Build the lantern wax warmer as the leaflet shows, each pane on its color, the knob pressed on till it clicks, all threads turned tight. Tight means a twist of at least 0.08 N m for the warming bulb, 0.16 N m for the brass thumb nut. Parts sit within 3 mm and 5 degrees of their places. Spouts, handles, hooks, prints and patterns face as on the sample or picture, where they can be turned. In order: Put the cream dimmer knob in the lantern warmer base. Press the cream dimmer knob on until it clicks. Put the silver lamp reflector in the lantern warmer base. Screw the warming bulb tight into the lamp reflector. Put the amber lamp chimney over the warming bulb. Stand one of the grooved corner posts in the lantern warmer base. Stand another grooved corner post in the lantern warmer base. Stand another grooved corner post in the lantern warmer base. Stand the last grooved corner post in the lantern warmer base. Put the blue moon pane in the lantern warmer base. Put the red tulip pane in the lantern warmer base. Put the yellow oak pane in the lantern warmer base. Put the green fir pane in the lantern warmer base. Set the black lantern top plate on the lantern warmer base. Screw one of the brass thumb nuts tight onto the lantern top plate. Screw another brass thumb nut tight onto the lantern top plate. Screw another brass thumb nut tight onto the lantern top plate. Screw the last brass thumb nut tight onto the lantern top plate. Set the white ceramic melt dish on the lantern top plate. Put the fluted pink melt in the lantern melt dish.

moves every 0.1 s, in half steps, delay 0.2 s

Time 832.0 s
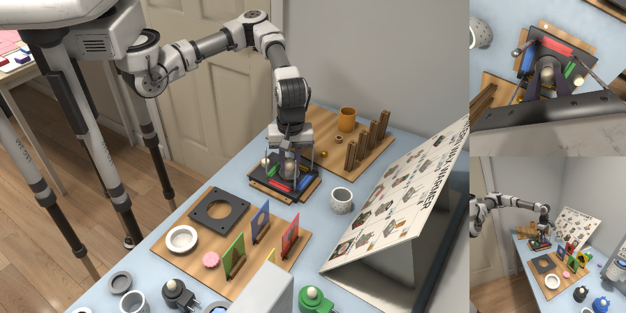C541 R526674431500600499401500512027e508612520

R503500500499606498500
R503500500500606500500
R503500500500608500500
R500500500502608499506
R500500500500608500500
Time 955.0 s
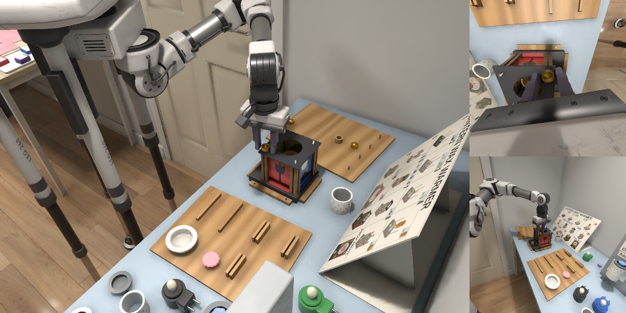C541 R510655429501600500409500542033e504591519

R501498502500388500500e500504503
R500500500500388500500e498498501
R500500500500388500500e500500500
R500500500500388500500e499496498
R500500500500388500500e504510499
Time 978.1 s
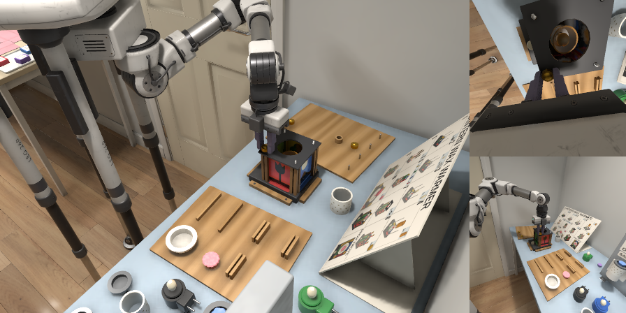C541 R510655429501600500580499439022e503591519

R500500500500612500500
R502500499500612500500e512540499
R502500499500612500500
R502500499500614500500
R502500499500614500500
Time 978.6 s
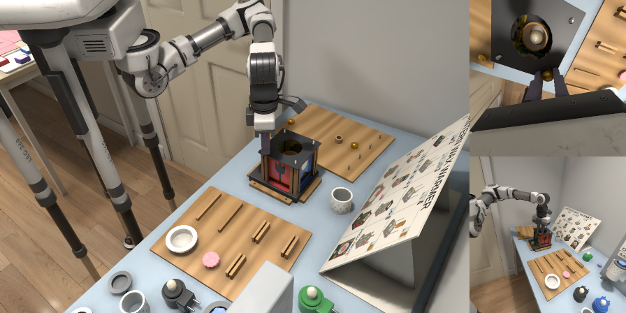C541 R510655429500600500484500401022e506600520

R502500499500612500500
R502498499500612500500
R502498499500612500500
R502498499499612498500e502508499
R502498499499612498500e498494501
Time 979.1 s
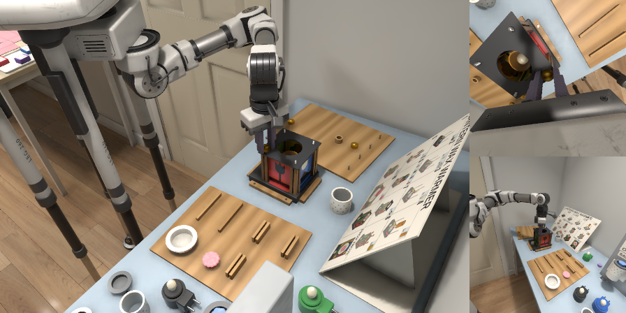C541 R510655429500600500408500460022e508608519

R502498499500612500500
R502498499500612500500
R502498499500612500500e500496503
R502498499500612500500e498488504
R502498499500614500500
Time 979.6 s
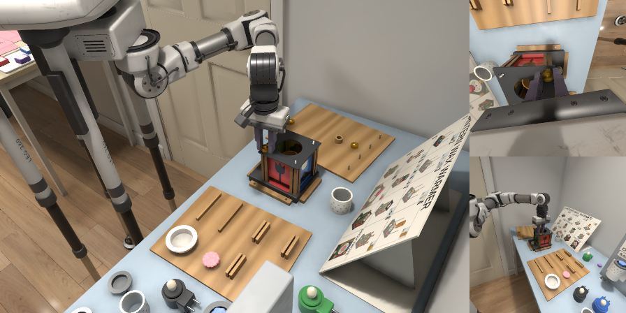C541 R510655429500600500416500554022e509611518

R502498499500614500500e503512500
R500498500500612500500e497486502
R500498500500612500500
R500498500499612498500
R500498500500614500500e500498500
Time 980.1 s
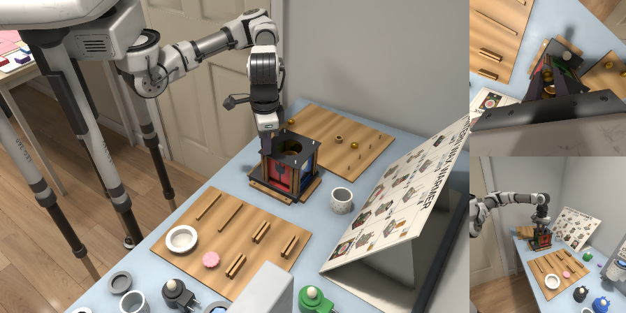C541 R510655429500600500499500600022e509610519

R500500500500614500500e497484502
R500500500500606500500
R500500500500570500500
R500500500500530500500
hold
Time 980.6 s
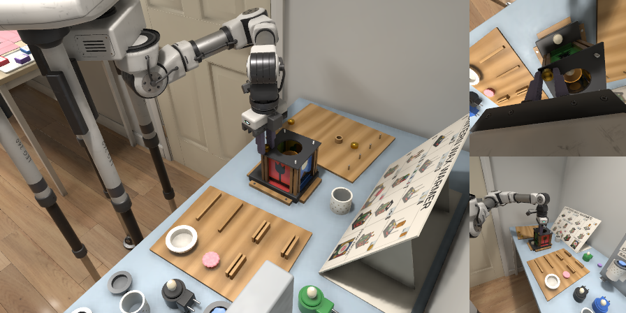C541 R510655429500600500576500565023e508609519

hold
R500500500500502500512
hold
R500500500500500500500
hold
hold
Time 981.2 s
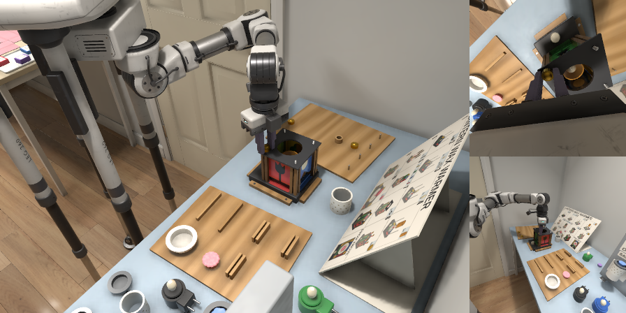C541 R510655429500600500584500554026e509610519

hold
R500484500
R501470502500498500500
R502462509500490500500
R505464516500478500505
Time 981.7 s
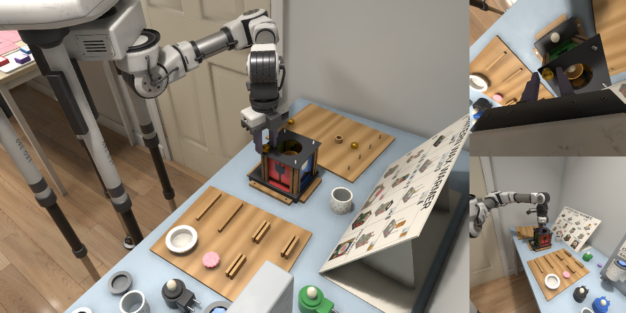C541 R510653429500600500584500555034e509610519

R510476533500456500500
R515492546500436500500
R517502555500424500500
R515504556501422502500
R515504556501422502500
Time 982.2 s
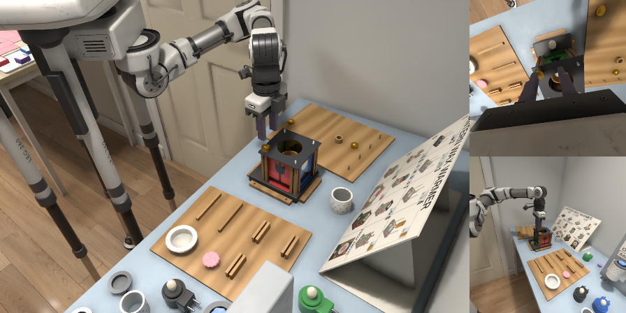C541 R513647437501600500559500581039e505605524

R516506558500422500500
R516506558500420500500
R516508558500420500500
R517514555500422500500
R517524555500422500500
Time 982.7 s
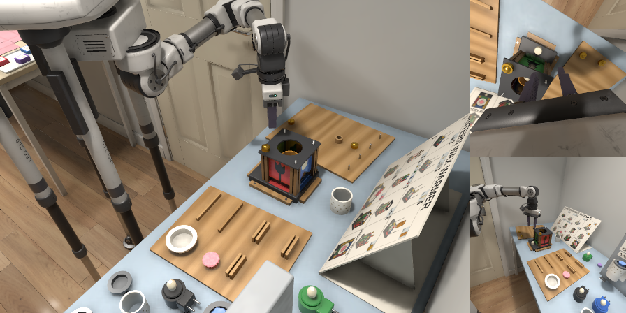C541 R516649451500600500493500600039e494602537

R517536555500422500500
R516544558501422502500
R515550556501422502500
R517552555500422500500
R517552555500422500500
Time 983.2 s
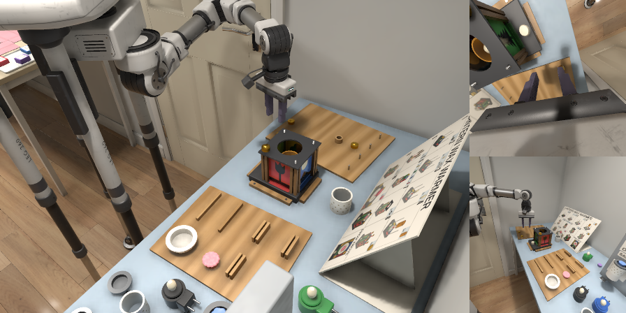C541 R520657466500600500431500572039e483601547

R516552554500426500500
R511552542502442499500
R508552527502462499500
R504544512500482500500
R501532504
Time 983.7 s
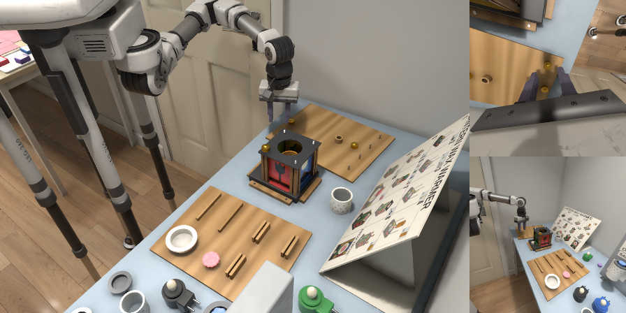C541 R524671479500600500402500520039e474604554

R500516500
hold
R500500500
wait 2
R500510500
R500522500
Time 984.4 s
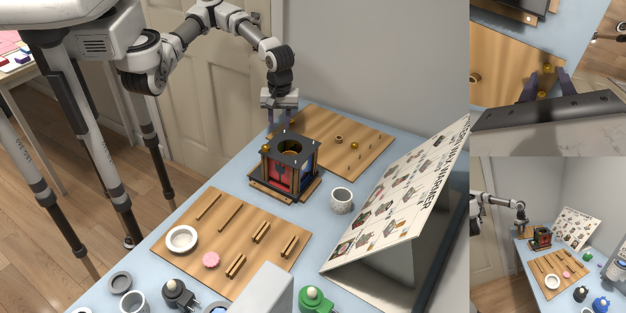C541 R524676480500600500401500515039e474607554

R501536502
R503540500
R503534500
R502524499
R500514500
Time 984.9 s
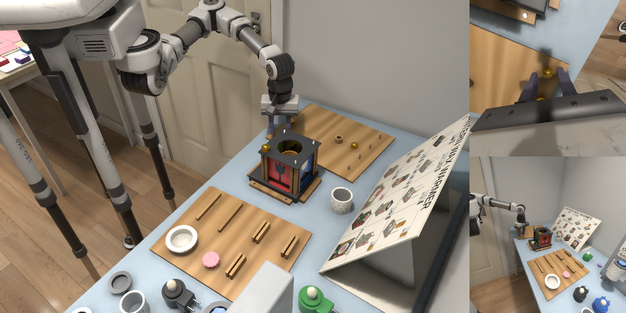C541 R524684480500600500401500515039e474610554

hold
hold
R500500500500498500461
hold
hold
hold
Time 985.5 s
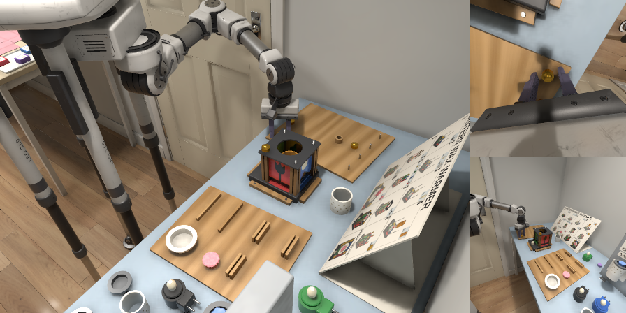C541 R524686480500600500401500515039e475612554

hold
hold
hold
hold
hold
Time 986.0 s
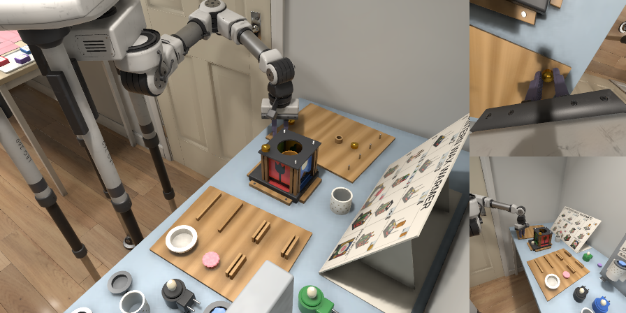C541 R524686480500600500401500514022e475612554

hold
R500484500
R500468500
R500446497500496500500
R500432490500486500500
R503424470500466500500
R501424452500446500500
R503422438500432500500
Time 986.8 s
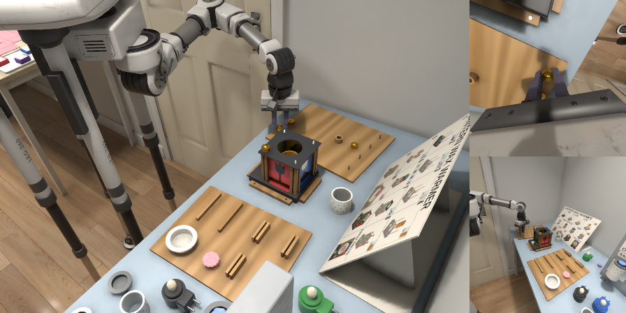C541 R524676479500600500401500510022e474607554

R503420435500426500500
R502424433500422500500
R501434432500422500500e538460451
R504450432500422500500e544480452
R504462432500422500500e548498451
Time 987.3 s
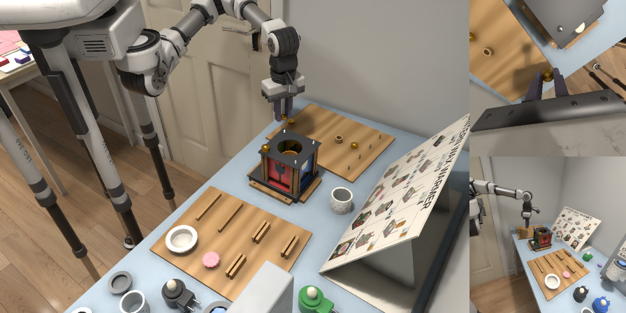C541 R525656464500600500411500454022e483592544

R504474432500422500500e547500449
R504480432500422500500e547506449
R504486432500422500500e543502447
R502488433500422500500e538494444
R502488433500422500500e538502444
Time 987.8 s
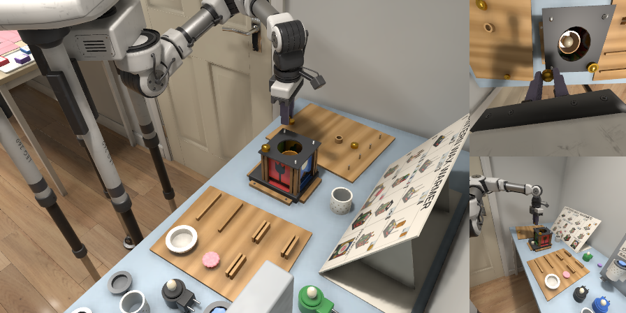C541 R526647448500600500454500411022e495590531

R502486433499422498500e532494440
R504486432499422498500e527486439
R504484432500422500500e529494435
R502486433500424500500e527498437
R502490440500430500500e519492443
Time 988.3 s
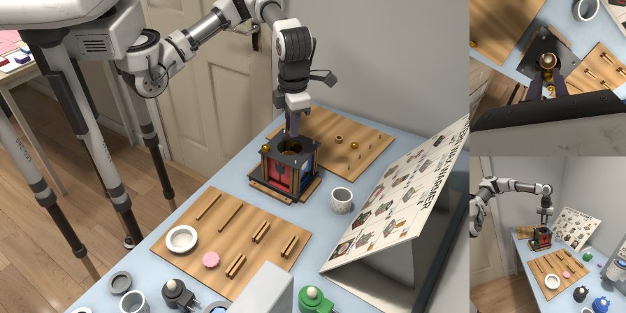C541 R527643429500600500528500404022e504589517

R502500453500444500500e517504457
R501512469500462500500e518522471
R501524484500480500500e515526486
R501526494e508518497
R499516498
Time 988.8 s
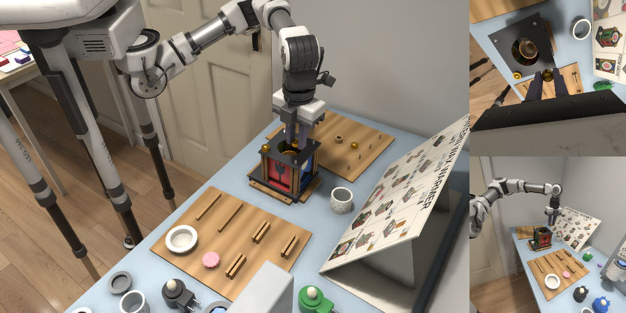C541 R528642416500600500573500432022e510590504

hold
hold
hold
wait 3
R498510501
R498520501
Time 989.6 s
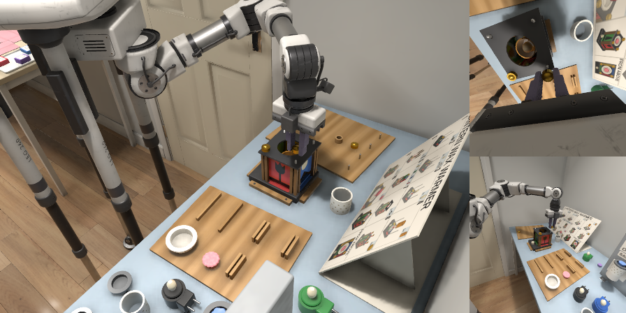C541 R528646415500600500575500434022e511592503

R500528503500498500500
R501528502500496500500
R500522500500486500500
R500512500500476500500
R498506501500468500500
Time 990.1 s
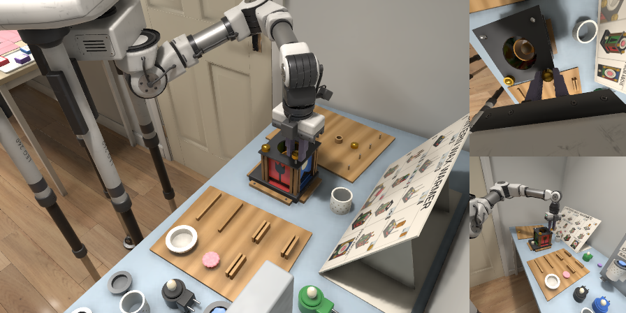C541 R528651415500600500576500435022e511594504

R498504501500466500500
R500504500500466500500
R500504500500466500500
R500506500500466500500
R500506500500468500500e500500500
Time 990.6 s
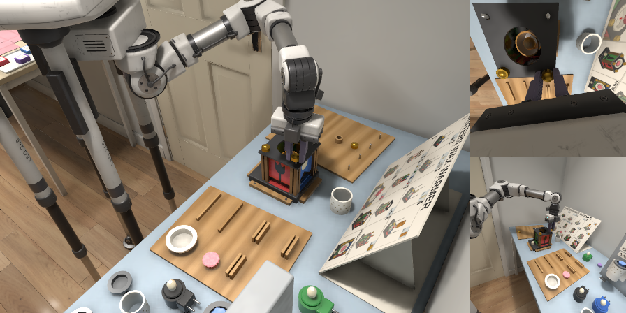C541 R528653415500600500590500457022e511593504

R500510500500480500500
R500510500500492500500
R500508500
hold
hold
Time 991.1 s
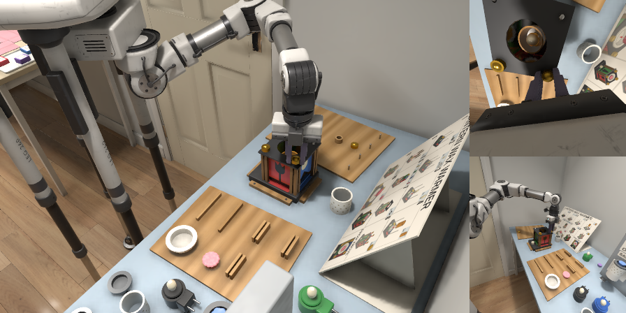C541 R528655415500600500597500478022e511593504

R500504500500544500500
R500504500500590500500
R500504500500614500500
R500504500500616500500
R500504500500616500500
R500504500500616500500e508534501
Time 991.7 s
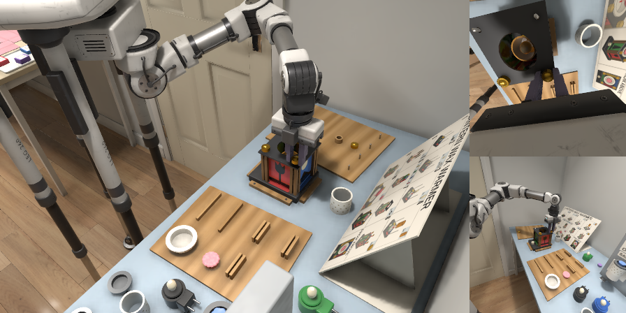C541 R528655415500600500576500435022e512596504

R500504500500616500500
R500504500500616500500
R500504500500616500500
R500504500501616502500
R500504500500616503500
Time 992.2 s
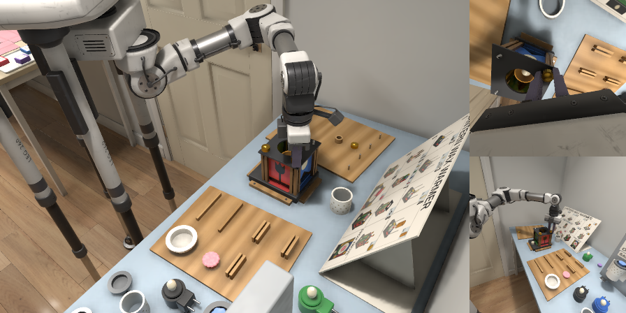C541 R528655415500600500496500400022e513603504

R500504500498616501500
R501504502500616500500
R501502502500616500500
R501502502500616500500e505528496
R501502502500616500500
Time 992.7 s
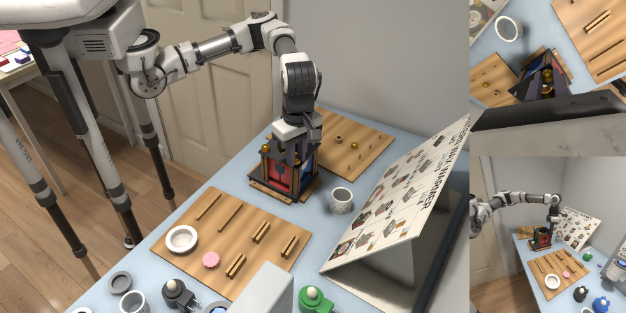C541 R528655415500600500409500459022e514607504

R500502500500616500500e500500500
R501502502500616500500e497482502
R501502502501616502500
R501502502501614502500
R501502502500614500500
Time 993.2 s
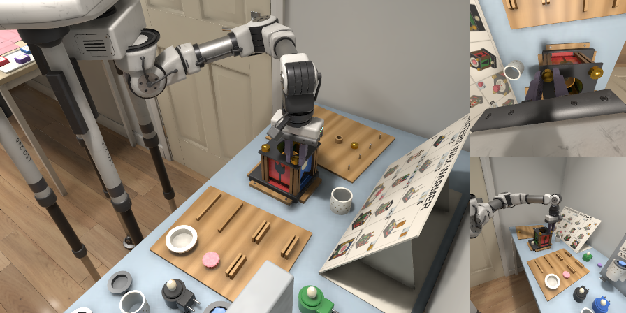C541 R528655415500600500417500556022e515609504

R501502502500614500500
R501502502500614500500e498490501
R501502502500614500500e497482502
R501502502500614500500
R501502502500614500500
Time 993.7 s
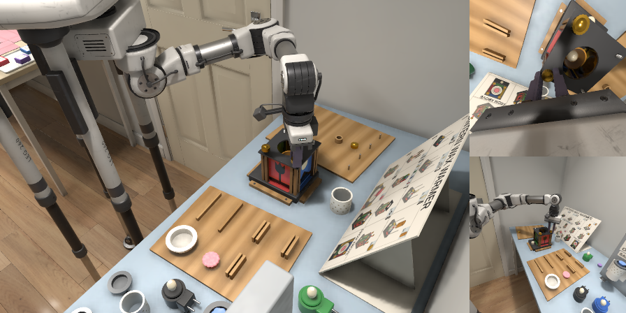C541 R528655415500600500503500600022e515611504

R501502502500614500500
R500502500500606500511
R500502500500570500500
hold
hold
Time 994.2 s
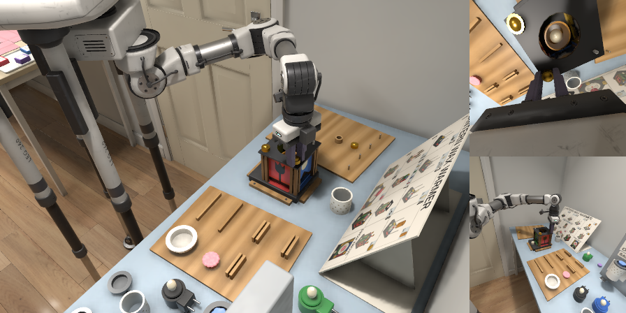C541 R528655415500600500585500553022e515612503

hold
hold
hold
hold
R500500500500456500500
R500500500500412500500
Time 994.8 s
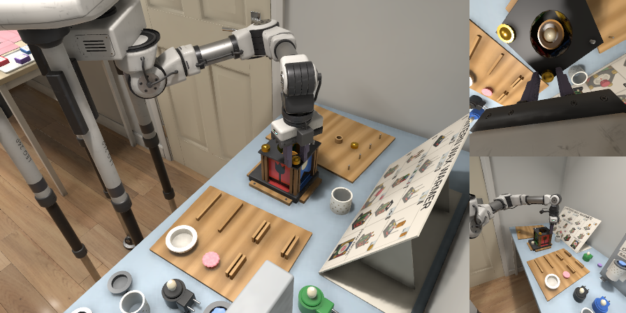C541 R528655415500600500591500542033e515612503

R501500502500390500500
R501500502500388500500
R500500500500388500500
R500500500500388500500
R500500500500388500500
